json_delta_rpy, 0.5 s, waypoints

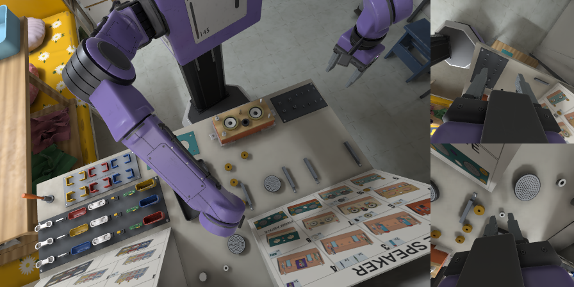R 604 -307 41, 0 0 -100, 54 -84 0, 26. L 465 198 141, 0 0 -100, 100 5 0, 63. Base. Camera 643 -291 685, -36 11 -93, 54 83 -11

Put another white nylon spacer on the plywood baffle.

{"right": {"position": {"x": 0.3, "y": 0.0, "z": -25.8}, "rotation": {"roll": 0.3, "pitch": 0.0, "yaw": 0.0}}, "left": {"position": {"x": 0.3, "y": 0.0, "z": -0.2}}}
